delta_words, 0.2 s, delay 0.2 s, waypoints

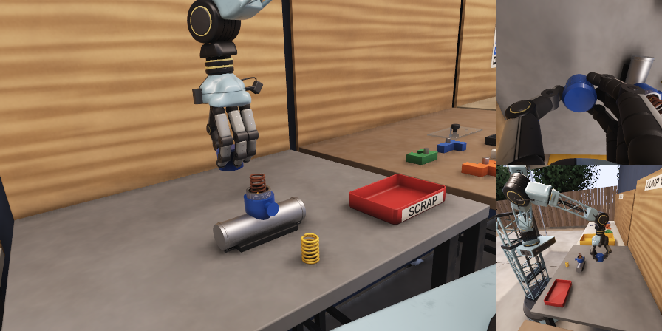R -61 203 755, 0 100 0, 50 -1 -86, 50, tips 0 -37 175, 30 21 178, 0 36 178, -30 18 177. Camera 329, -3 30 95, 100 9 0

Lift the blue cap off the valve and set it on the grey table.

R left 2 down 53 away 5 tipaway 0 close 15t500529490i500485495m500478494r500491497
